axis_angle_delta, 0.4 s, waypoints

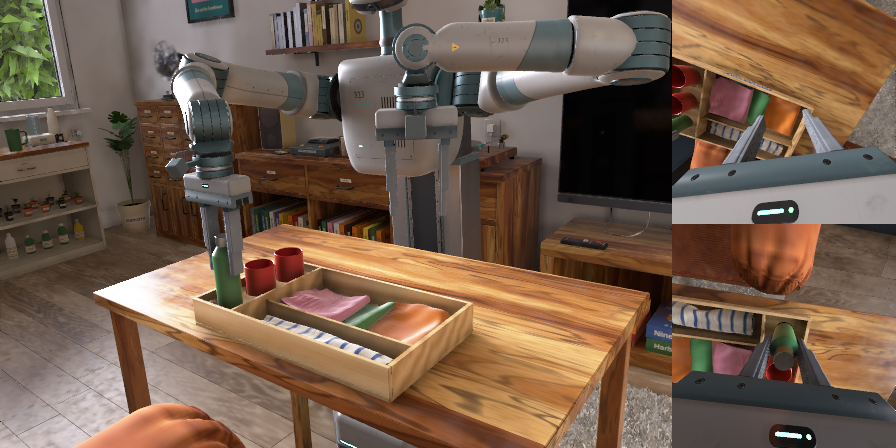R 698 18 116, 1 0 -100, -1 -100 0, 45. L 505 306 211, 1 0 -100, -49 87 0, 70. Base. Camera 1294 798 460, -73 -62 -28, -64 77 -6

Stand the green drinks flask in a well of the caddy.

right position: 0.0 -0.1 -0.2; gripper: 4.1
left position: 0.0 0.0 0.0
base: 0.0 0.0 0.0
